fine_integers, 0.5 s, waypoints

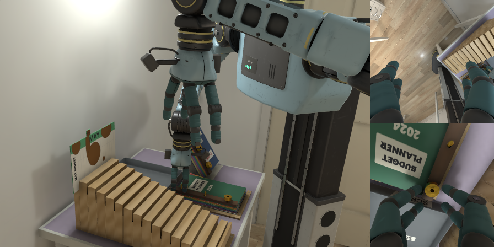R 235 -213 63, 1 0 -100, 40 92 0, 34, tips 18 -25 131, 19 25 131, -19 24 131, -19 -24 131. L 415 218 443, 0 0 -100, 0 -100 0, 112, tips 19 66 131, 19 -66 131, -19 -66 131, -19 66 131. Base. Camera 681 778 663, -39 -86 -33, -92 40 6
23492,-21290,6251,6355,30714,8,3370,1814,-2523,13116,1857,2466,13085,-1857,2421,13097,-1857,-2420,13094,41524,21771,44338,-31401,2,25,11170,1857,6611,13104,1857,-6614,13101,-1857,-6614,13101,-1857,6613,13101,0,0,0

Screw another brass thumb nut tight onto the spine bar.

23108,-19161,6251,-13165,28479,8,3368,1813,-2509,13112,1857,2474,13079,-1857,2371,13109,-1857,-2372,13106,41517,21866,44312,-31406,-1,19,11170,1857,6612,13103,1857,-6614,13101,-1857,-6614,13101,-1857,6615,13100,15,-16,4
